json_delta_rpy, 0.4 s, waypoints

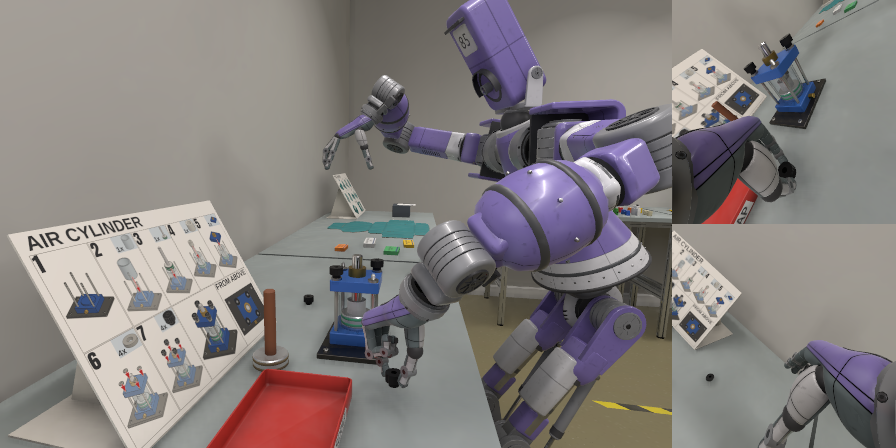R 496 -80 339, 0 0 -100, 100 0 0, 96, tips 15 -12 123, 21 106 124, 4 106 125, -13 107 122. L 431 477 43, 0 0 -100, -64 77 0, 9, tips 15 -30 124, 15 -64 125, 6 -44 65, -10 -41 57. Base. Camera 505 1025 350, 2 -99 -16, -100 -2 0

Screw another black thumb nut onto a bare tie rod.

{"right": {"position": {"x": -0.5, "y": -0.1, "z": 0.2}}, "left": {"position": {"x": 0.6, "y": -10.4, "z": 41.8}, "rotation": {"roll": 0.0, "pitch": 0.4, "yaw": 32.3}, "grip": 0.00, "thumb": {"thumb_x": 1.3, "thumb_y": -10.5, "thumb_z": -2.7}, "index": {"index_x": 1.3, "index_y": 9.3, "index_z": -2.6}, "middle": {"middle_x": 0.0, "middle_y": -1.0, "middle_z": -1.8}, "ring": {"ring_x": 0.0, "ring_y": -1.3, "ring_z": -1.3}}, "base": {"forward": -0.1, "left": 0.1, "turn_left": 0.0}}
